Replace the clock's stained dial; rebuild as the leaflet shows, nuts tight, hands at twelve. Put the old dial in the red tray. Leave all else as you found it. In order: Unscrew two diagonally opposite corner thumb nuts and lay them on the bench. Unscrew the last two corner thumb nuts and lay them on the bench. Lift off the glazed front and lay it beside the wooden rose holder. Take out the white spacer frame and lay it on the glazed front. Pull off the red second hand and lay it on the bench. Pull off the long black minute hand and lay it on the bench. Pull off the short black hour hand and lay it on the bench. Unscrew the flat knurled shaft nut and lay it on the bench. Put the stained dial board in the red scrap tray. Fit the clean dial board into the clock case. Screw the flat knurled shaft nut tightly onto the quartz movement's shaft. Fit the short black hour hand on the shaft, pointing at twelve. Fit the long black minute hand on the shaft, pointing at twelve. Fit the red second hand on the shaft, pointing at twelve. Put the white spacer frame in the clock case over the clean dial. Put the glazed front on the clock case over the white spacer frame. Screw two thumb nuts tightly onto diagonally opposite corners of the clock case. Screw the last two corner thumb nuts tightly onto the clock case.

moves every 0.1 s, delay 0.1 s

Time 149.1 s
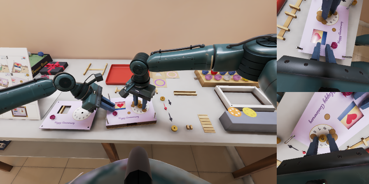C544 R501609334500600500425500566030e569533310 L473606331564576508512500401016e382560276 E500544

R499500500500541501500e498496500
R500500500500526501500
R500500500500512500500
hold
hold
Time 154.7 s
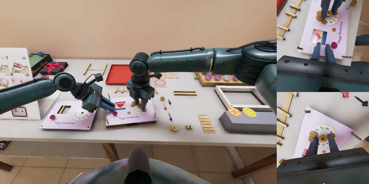C544 R501608334500600500556500417030e571537310 L473606331564576508512500401016e382560276 E500544

R500500500500555501500
R500500500500555500500e499497500
R500500500500556500500
R500500500500556501500e499495500
R500500501500556501500
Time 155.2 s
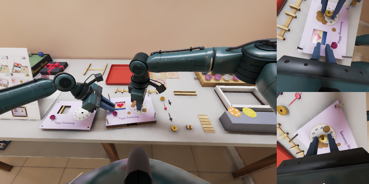C544 R501608334500600500468500405030e570536310 L473606331564576508512500401016e382560276 E500544

R500500501500556500500
R500501500500556500500
R500501500500555501500e499496500
R500500500500556501500
R499500501500556501500
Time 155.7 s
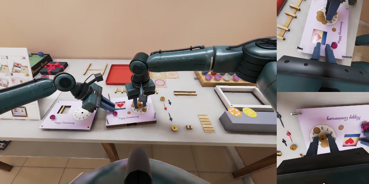C544 R501608334500600500402500479030e570535310 L473606331564576508512500401016e382560276 E500544

R500501500500556500500e498497500
R500500500500556500500
R500500500500555501500
R500500501500553501500e498495500
R500500501500541500500
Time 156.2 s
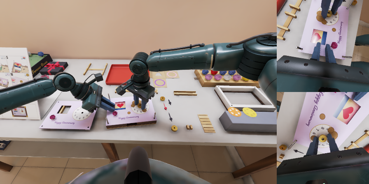C544 R501608334500600500439500579030e569533310 L473606331564576508512500401016e382560276 E500544

R499500500500526500500
R500501500500512500500
hold
hold
R500500500500500500470
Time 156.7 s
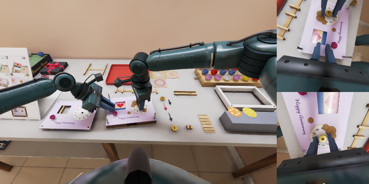C544 R501608334500600500469500595030e569532310 L473606331564576508512500401016e382560276 E500544

hold
hold
hold
hold
hold
R500501501500478500500
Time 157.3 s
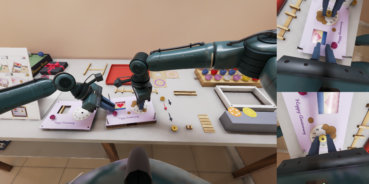C544 R501608334500600500469500595022e569532310 L473606331564576508512500401016e382560276 E500544

R500500501500455500500
R500500501500446499500e501503500
R500500501500446499500
R500501501500446499500e500501500
R500501501500446500500
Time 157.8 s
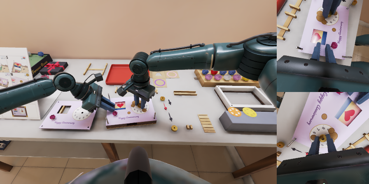C544 R501608334500600500414500551022e570534310 L473606331564576508512500401016e382560276 E500544

R500501501500446499500
R500501501500445499500e500501500
R500501500500445499500
R500501500500446499500
R500501500500446499500
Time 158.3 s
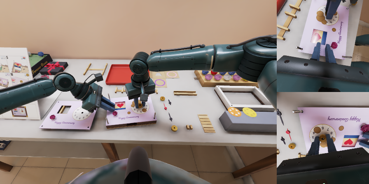C544 R501608334500600500411500455022e570535310 L473606331564576508512500401016e382560276 E500544

R500501501500445500500e500500500
R500501501500445500500
R500501500500446499500
R500501500501446499500
R500501500501445499500e500500500
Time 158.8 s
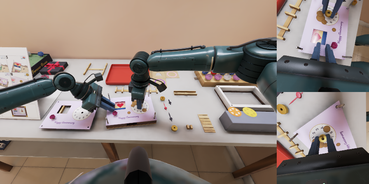C544 R501608334500600499490499401022e570536310 L473606331564576508512500401016e382560276 E500544

R500501500500446499500
R500501500499446499500
R500501501499446500500e501503500
R500501501500445500500
R500501500500446500500
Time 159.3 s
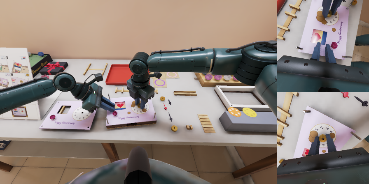C544 R501608334500600500579500438022e571538310 L473606331564576508512500401016e382560276 E500544

R500500500500446499500e499499500
R500500501500446499500
R500500501500445499500
R500500501500445500500e501501500
R500500500500448500500
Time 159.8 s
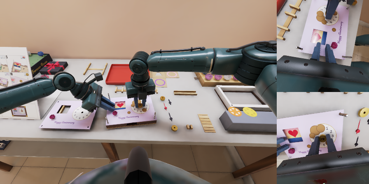C544 R501607334500600500590500543022e571538310 L473606331564576508512500401016e382560276 E500544

R500501500500460500500
R500501500499475500500
R500500500499488500500
R500500500500496500500
hold
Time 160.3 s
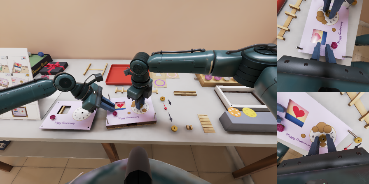C544 R501608334500600500557500582022e571539310 L473606331564576508512500401016e382560276 E500544

hold
R499498501
R499496501
hold
R500499500
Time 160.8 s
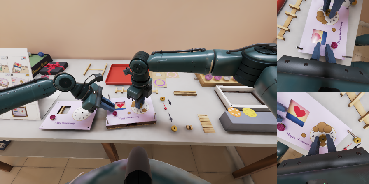C544 R501607334500600500557500582022e571539310 L473606331564576508512500401016e382560276 E500544

hold
hold
R500487500 L500496500
R502474500500502500500e502485499 L500487500
R513469500500511500500e512479496 L500478500
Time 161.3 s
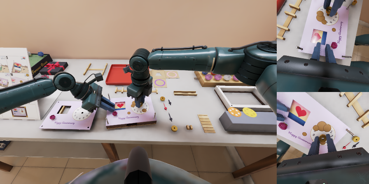C545 R501601334500600500558500582022e572535309 L474604331564576507512500401016e382559276 E500544

R526473499500522500500 L499478500
R539484500500533500500 L500486501
R546495500500540500500
R549500500499542500500e541498483
R549501500499543500500e539497481
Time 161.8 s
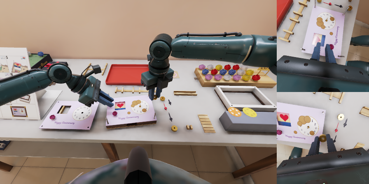C545 R519594334500600500591500541022e585530305 L473598331564577507512500401016e381557276 E500544

R549501500500543500500e537498479
R547504499500541500500e533500479
R537518499500533500500
R525533500500523500500
R513541500500512499500
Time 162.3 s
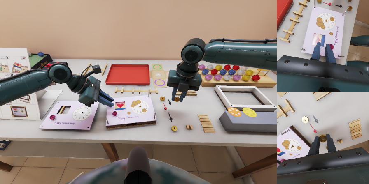C544 R541599334500600500596500473022e604531295 L473598331564577507512500401016e381557276 E500544

R505539501
R500530500500500500500
R499520500
R500512501
R500508500
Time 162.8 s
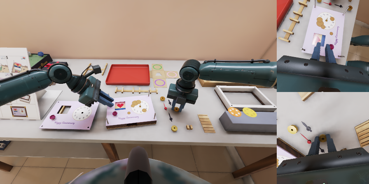C545 R544616334500600500594500467022e605540295 L473598331564577507512500401016e381557276 E500544

R500504500
R500502500500500500514
L500500500
hold
hold
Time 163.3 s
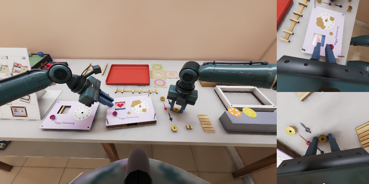C544 R544616335500600500594500467036e605540295 L473598331564577507512500401016e381557276 E500544

hold
hold
R498489500e500491500 L500490500500494502500e500499500
R498476500 L501482500499486505500e499485503
R499464500 L501485499497476510500
R500459500 L501494498495468513508
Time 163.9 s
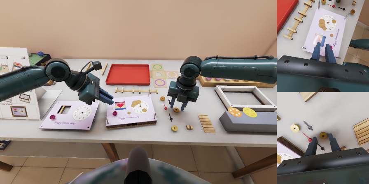C545 R544607335500600500594500467036e606536295 L473593330555582517531500405016e381552278 E500544

R500454500 L502500496492462514500
R501451499 L502501495490459513509
R504451496e504477492 L502501493487459512500
R508454491 L502502492485459510506
R517467481 L502502491484459508500e531493526
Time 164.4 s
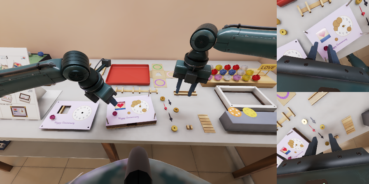C545 R545584333500600500594500467036e607527292 L474593328519595526582499443034e390549288 E500544

R527482470 L503503489483459506500e528495521
R534492464 L504504488482460504500e524500516
R534495463 L505506489483462501500e516504510
R533495463 L504504493489474500500
R532495464 L502501497495489500500
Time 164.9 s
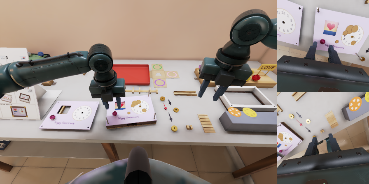C545 R562576315500600500594500467036e624526272 L476595322500600501599500513036e404548299 E500544

R529495469 L501500499499498500500
R523496476
R513498486
hold
hold
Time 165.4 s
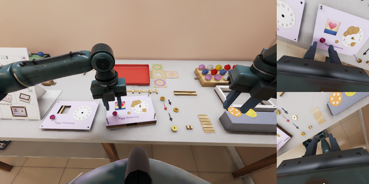C545 R572574305500600500594500467036e630530259 L476595322500600500599500515036e404548299 E500544

R500500500 L499510500
L498519499
L499524499
L499523500
L500518500
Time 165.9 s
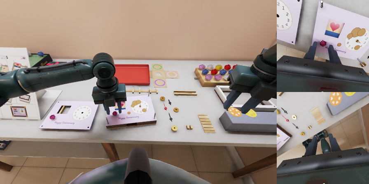C545 R572574304500600500594500467036e631530258 L476604322500600500599500515036e404553298 E500544

L500513500
L500507500
hold
hold
L500500500500500500494
hold
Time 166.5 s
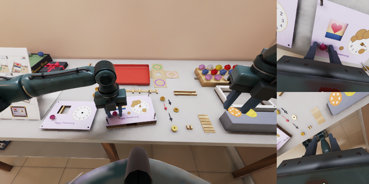C545 R572574304500600500594500467036e631530258 L476608322500600500599500515036e404554298 E500544

hold
L500500500500500500494
hold
L500500500500500500494
hold
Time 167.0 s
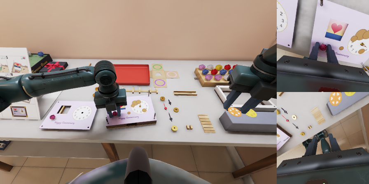C545 R572574304500600500594500467036e631530258 L476608322500600500599500515021e404554298 E500544

L500500500500500500494
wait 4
L500493500
L500486500
L500483500
L500484500
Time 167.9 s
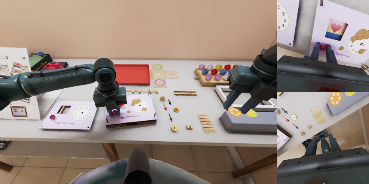C545 R572574304500600500594500467036e631530258 L476605322500600500599500515020e404553298 E500544

L500484500
L501484500
L501484500
L500485501
L499491500
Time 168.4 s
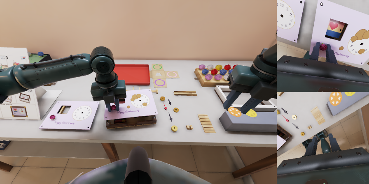C545 R572574304500600500594500467036e630530258 L476596322500600500599500515020e404549299 E500544

hold
hold
hold
L500491507
L499484516
L497488529500501499500e506491504
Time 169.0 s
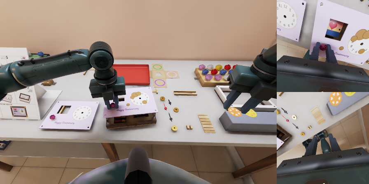C545 R572574304500600500594500467036e631530258 L475592324500600500599500515020e405547300 E500544

L495496540500502500500e508492505
L494500547500503500500
L494500549501503500500
R500500500 L494500548501503500500
L494500546
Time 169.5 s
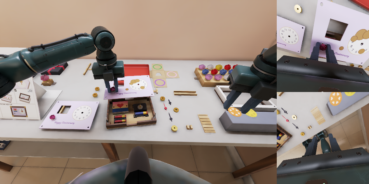C545 R572574304500600500594500467036e630530258 L473589344500600499599500511020e410544303 E500544

L495501539501502500500
L496501530501502500500
L498500517
L500500506
hold
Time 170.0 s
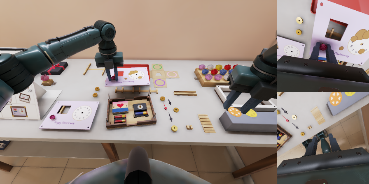C545 R572574304500600500594500467036e630530258 L471589362500600500600500508020e420543306 E500544

hold
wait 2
L499500500 B500500499
L497500500 B500500498
L495500499500499500500 B500500496
L494499498500498500500 B499500494
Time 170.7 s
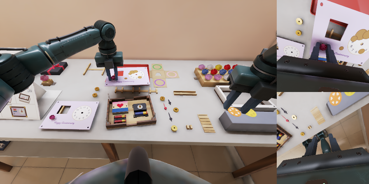C545 R572574304500600500594500467036e631530258 L470590362500600500600500508020e419544306 E500544

L492499498500498500500 B499500492
L491500498500498500500 B500500490
L489500498500498500500 B500500489
L487500497500498500500 B500500487
L485499496500497500500e487498495 B500500486
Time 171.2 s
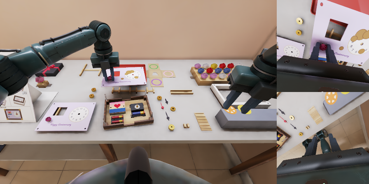C545 R572574304500600500594500467036e631530258 L466590361500600500599500512020e415544305 E500544

L484500496500497500500e486498494 B500500484
L483500496500496500500e485500493 B500500483
L482500494500496500500e484501492 B500500481
L481499494500496500500e484500492 B500499480
L480499494500496500500e483498491 B500499479
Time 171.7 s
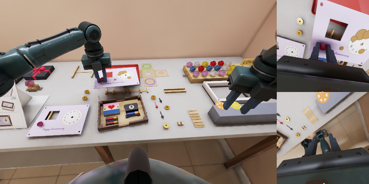C545 R572575304500600500594500467036e631531258 L457590358500600500598500518020e408544301 E500544

L479500493500496500500 B500500479
L478499493500496500500 B500500478
L478500491500495499500 B499500477
L478500491500495500500 B499500476
L478499490500495500500 B500500476
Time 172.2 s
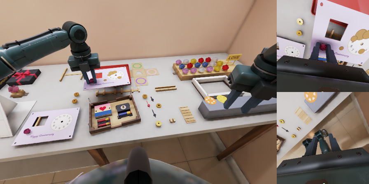C545 R572573304500600500594500467036e631530257 L445589354500600500596500527020e397543295 E500544

L477500490500495500500 B500499476
L477500490500495500500 B500499476
L478499489500495500500 B500500475
L478499489500495500500 B500500475
L478500489500495500500 B500500476
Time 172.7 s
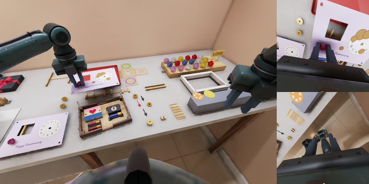C545 R572574304500600500594500467036e630530259 L433589349500600500594500535020e389544288 E500544

L479500488500495500500 B500500476
L479500488500496500500 B499500476
L480500488500496500500 B499499477
L481499488500496500500 B500499478
L482499488500496500500e489496485 B500500479
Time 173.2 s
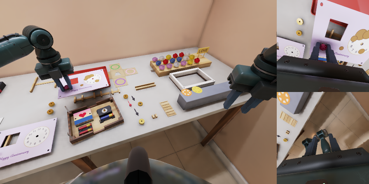C544 R572573304500600500594500467036e631530258 L421589342500600500590500543020e381544279 E500544

L482500489500496500500e489497484 B500500480
L483500489500496500500e490496485 B500500481
L485500490500496500500e492499487 B500500482
L487499490500496500500 B500500483
L488500490500497500500 B500500485
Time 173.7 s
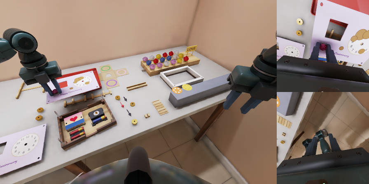C545 R572574304500600500594500467036e631530258 L412590336500600500587500550020e375543270 E500544

L489499492500498500500 B500500486
L490500493500498500500 B500499488
L491500493500498500500 B500499489
L494500494500498500500 B500500491
L495500495 B500500493
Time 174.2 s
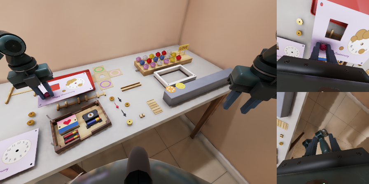C545 R572574304500600500594500467036e631530258 L407590332500600500585500553020e373543265 E500544

L496500497500499500500 B500500495
L497500498500499500500 B500500496
hold
L499500499
hold
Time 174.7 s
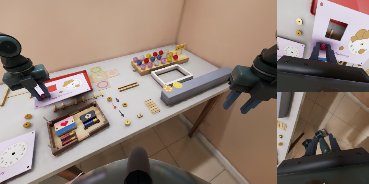C545 R572574304500600500594500467036e631530258 L406590331500600500584500555020e372543263 E500544

hold
L499500501
L493500509
L486500519500501500500
L479500529500502500500
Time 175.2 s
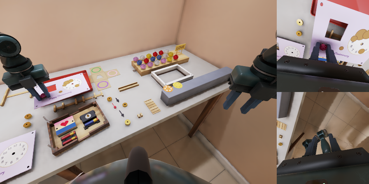C545 R572574304500600500594500467036e631530259 L403590333500600500584500555020e373543265 E500544

L474500535500502500500
L471500538500502500500
L471501539501503500500
L472506537501503501500
L475511533501502501500
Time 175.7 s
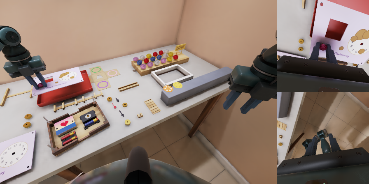C545 R572574304500600500594500467036e631530258 L389590352501600499586500551020e381544279 E500544

L484519521
L493523509
L498516502
hold
hold
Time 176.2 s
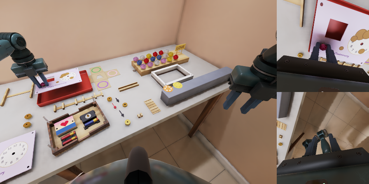C545 R572574304500600500594500467036e631530258 L384598360500600500587500550020e386547284 E500544

hold
hold
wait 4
L502509503500501500500
L504519506500502500500
L504526505e506508506
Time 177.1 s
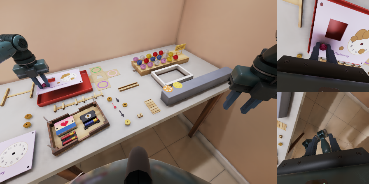C544 R572574304500600500594500467036e631530259 L384601361500600500587500549020e386547285 E500544

L502526502e503507502
L501521500
L500515500
L500510500
L500507500
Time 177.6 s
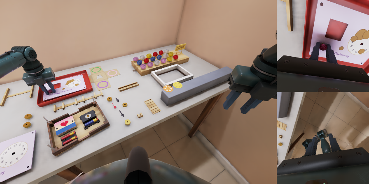C545 R572574304500600500594500467036e631530258 L385612362500600501587500549020e388551286 E500544

L500505499
L500503500499501501516
hold
L500503500
hold
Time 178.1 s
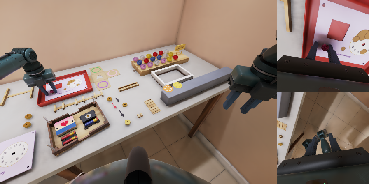C544 R572574305500600500594500467036e630530259 L385613362500600501588499548036e388552286 E500544

hold
hold
L501491500
L501477500
L500461500
L501455498500499500500
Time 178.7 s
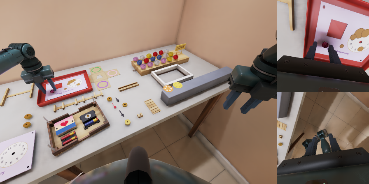C545 R572574304500600500594500467036e631530258 L385604362500600500588500548036e387548286 E500544

L508460487500497500500
L514471474500494500500
L520484463500492500500e475495469
L524494457500491500500e475496464
L526500454500491500500
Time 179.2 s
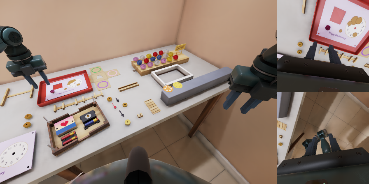C545 R572574304500600500594500467036e631531258 L392591350500600501583500556036e380544277 E500544

L526501454499491499500
L526501455499491499500
L525500457499491499500
L522500464499492499500
L517501472499494499500
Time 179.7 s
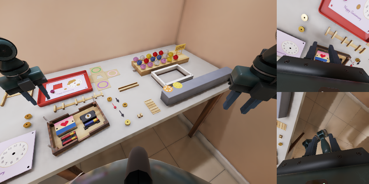C545 R572574304500600500594500467036e631531258 L405591326500600500573500568036e371544260 E500544

L510501484
L503501494500499500500
hold
hold
hold
hold
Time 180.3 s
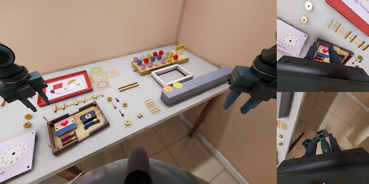C545 R572574304500600500594500467036e631530258 L408591320500600500570500571036e369543255 E500544

B500500503
B500500514
L500500500 B500501528
B500501543
B500501555
B499501564
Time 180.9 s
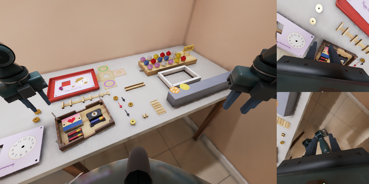C545 R572574304500600500594500467036e630530261 L408591320500600500570500571036e368543252 E500544

B499501570
B500502573
B500502573
B500501569
B499501562
